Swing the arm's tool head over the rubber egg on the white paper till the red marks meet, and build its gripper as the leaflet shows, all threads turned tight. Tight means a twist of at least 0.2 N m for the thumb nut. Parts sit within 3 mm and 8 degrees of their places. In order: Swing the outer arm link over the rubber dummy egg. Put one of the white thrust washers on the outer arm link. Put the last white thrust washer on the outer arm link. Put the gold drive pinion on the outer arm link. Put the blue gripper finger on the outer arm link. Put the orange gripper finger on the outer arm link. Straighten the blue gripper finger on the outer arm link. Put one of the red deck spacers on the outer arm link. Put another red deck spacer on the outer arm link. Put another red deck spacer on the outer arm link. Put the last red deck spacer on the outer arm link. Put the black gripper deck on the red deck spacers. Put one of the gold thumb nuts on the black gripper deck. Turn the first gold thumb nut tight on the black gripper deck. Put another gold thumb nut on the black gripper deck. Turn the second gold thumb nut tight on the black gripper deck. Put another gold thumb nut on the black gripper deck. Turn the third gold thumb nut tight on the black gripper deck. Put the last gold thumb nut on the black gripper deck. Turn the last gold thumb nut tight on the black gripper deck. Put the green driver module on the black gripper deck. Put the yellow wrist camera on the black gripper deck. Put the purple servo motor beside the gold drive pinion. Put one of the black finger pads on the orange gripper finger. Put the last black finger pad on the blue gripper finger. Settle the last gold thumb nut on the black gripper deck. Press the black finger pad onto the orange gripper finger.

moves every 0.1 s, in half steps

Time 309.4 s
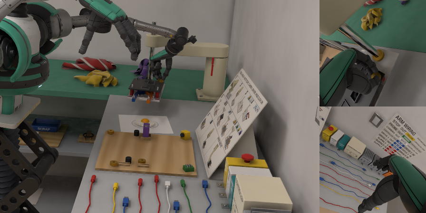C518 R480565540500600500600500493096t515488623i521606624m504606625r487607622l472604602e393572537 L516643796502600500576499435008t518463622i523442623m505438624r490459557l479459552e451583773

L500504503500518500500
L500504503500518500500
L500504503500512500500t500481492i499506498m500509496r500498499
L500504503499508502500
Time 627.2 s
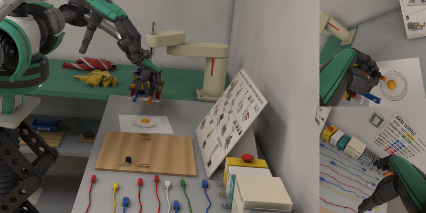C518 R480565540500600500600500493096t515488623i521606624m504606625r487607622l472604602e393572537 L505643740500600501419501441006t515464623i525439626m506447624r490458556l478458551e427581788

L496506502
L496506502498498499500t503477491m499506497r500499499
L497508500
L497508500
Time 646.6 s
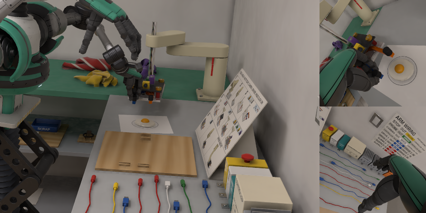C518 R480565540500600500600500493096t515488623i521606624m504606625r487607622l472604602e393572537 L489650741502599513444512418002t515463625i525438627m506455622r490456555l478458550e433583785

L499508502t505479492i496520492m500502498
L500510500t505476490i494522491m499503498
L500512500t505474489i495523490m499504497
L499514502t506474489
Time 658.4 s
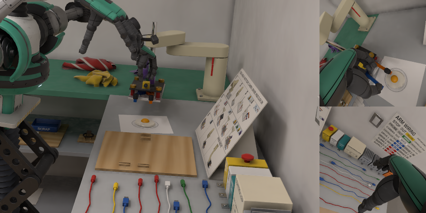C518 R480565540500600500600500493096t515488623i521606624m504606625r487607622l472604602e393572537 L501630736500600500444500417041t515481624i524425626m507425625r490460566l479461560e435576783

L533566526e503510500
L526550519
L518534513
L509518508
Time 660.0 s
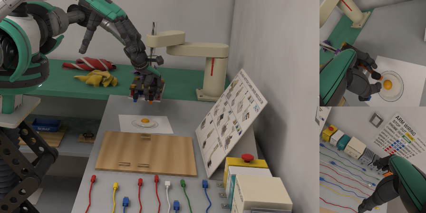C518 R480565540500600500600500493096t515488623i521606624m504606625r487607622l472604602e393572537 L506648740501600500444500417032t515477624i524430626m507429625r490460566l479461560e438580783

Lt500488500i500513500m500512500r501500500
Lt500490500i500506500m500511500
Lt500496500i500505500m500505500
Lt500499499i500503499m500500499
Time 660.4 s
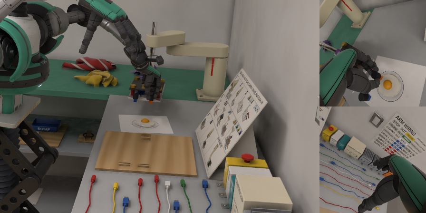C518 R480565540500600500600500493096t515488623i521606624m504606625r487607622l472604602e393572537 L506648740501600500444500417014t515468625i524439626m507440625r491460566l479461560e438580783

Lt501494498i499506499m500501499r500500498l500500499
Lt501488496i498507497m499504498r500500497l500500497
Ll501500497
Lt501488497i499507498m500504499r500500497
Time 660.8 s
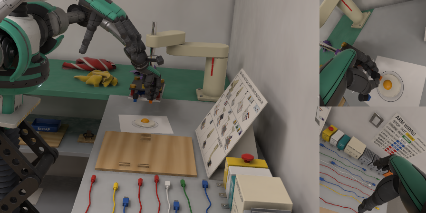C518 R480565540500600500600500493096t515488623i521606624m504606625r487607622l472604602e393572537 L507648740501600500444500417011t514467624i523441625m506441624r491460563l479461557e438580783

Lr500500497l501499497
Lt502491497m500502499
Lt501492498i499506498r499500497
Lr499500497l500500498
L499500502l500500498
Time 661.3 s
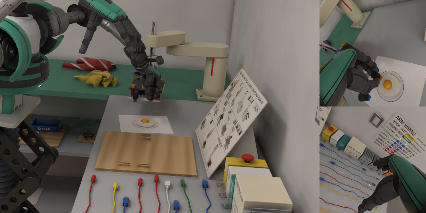C518 R480565540500600500600500493096t515488623i521606624m504606625r487607622l472604602e393572537 L506648740501600500444500417011t515467624i524441626m506441624r490460560l479460554e438580783

L497500500r500499497l500500498
hold
L497498500l500499499
L497498500
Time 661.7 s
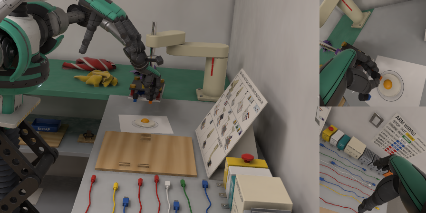C518 R480565540500600500600500493096t515488623i521606624m504606625r487607622l472604602e393572537 L506648740501600500444500417011t515467624i524441626m506441624r490459557l479460552e437580783

Lt501493498i499504499r500499499
Lt500498500i500501500m500501500r500499500
Lt500501500i500499500m500499500r500501500l500501500
Lt500501500i500499500r500501501
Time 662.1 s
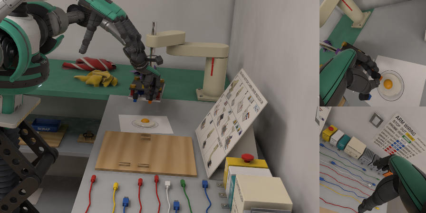C518 R480565540500600500600500493096t515488623i521606624m504606625r487607622l472604602e393572537 L506648740501600500444500417013t514468625i524440626m506441624r490459557l478460552e437580783

Lt500502500i500498500m500498500
Lt500502500i500498500m500497500
Lt500506500i500493500m500494500r500500501l501500502
Lt501508500i500490500m500491501r500500503l501502502
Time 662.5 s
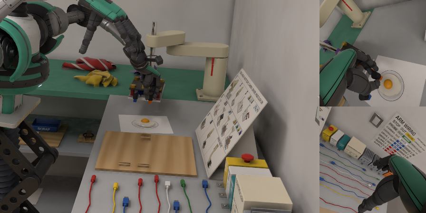C518 R480565540500600500600500493096t515488623i521606624m504606625r487607622l472604602e393572537 L506648740501600500444500417022t514472624i524435626m506436624r490460558l479460553e437580783

Lm500492501r500501504l501501505
Lr499499505l500500503
Li499499499l500500503
Lr500499503l500500502
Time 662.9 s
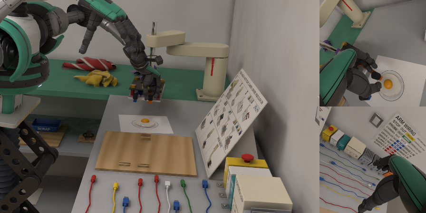C518 R480565540500600500600500493096t515488623i521606624m504606625r487607622l472604602e393572537 L506648740501600500444500417033t515477624i524429625m506430625r490459563l479461557e437580783

L500498500t500501500i499499500m500498500r500500502
L500484500t500502500r500500502l500500502
L500468500
L499464502t500501500r500500501
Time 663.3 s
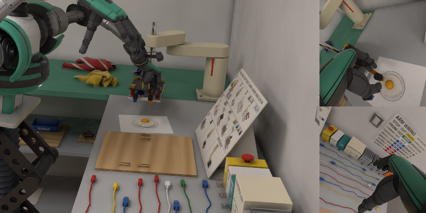C518 R480565540500600500600500493096t515488623i521606624m504606625r487607622l472604602e393572537 L506643740501600500444500417036t515479624i523428626m506428625r490459565l478461559e437580783

L499470502
L500480500
hold
hold
hold
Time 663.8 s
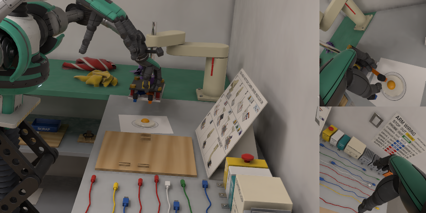C518 R480565540500600500600500493096t515488623i521606624m504606625r487607622l472604602e393572537 L506640740501600500444500417036t515479624i523428626m506428625r490459566l478461559e436579783

L491484495t500503500i500497500m500497500
L482464487
L471442478
L465432473
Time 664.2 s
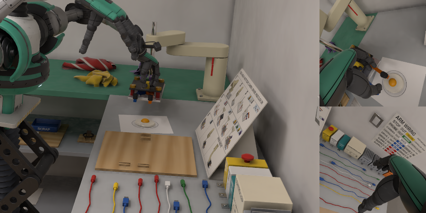C518 R480565540500600500600500493096t515488623i521606624m504606625r487607622l472604602e393572537 L502633738501600500444500417042t515481624i523425626m506425625r490459566l478461559e435578784

L465430473
L468434475e500472494
L474448481e501474493
L482464487e504486493
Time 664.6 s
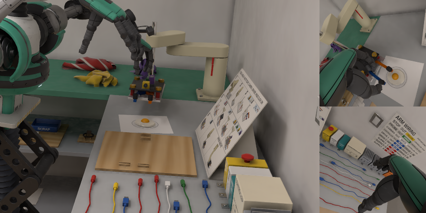C518 R480565540500600500600500493096t515488623i521606624m504606625r487607622l472604602e393572537 L496620732501600500444500417042t515482624i523425626m506425625r490459566l478461559e434573783

L492482493
L497494497
hold
hold
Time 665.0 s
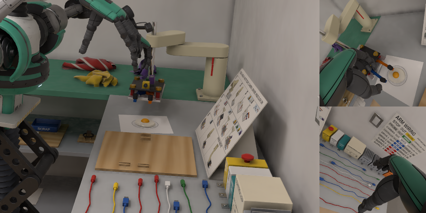C518 R480565540500600500600500493096t515488623i521606624m504606625r487607622l472604602e393572537 L494618731500600500444500417042t515482624i523425626m506425625r490459566l478461559e435572783

hold
hold
hold
hold
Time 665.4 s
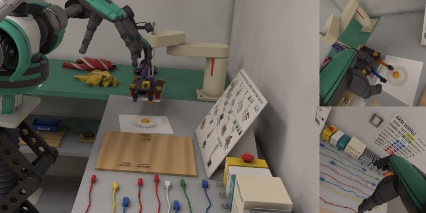C518 R480565540500600500600500493096t515488623i521606624m504606625r487607622l472604602e393572537 L494618731500600500444500417042t515482624i523425626m506425625r490459566l478461559e435572783

hold
hold
hold
hold
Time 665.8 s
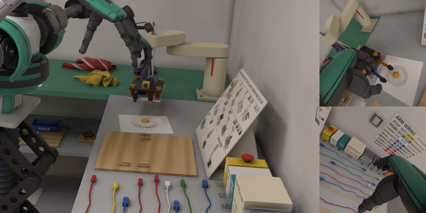C518 R480565540500600500600500493096t515488623i521606624m504606625r487607622l472604602e393572537 L494618731500600500444500417042t515482624i523425626m506425625r490459566l478461559e435572783

done
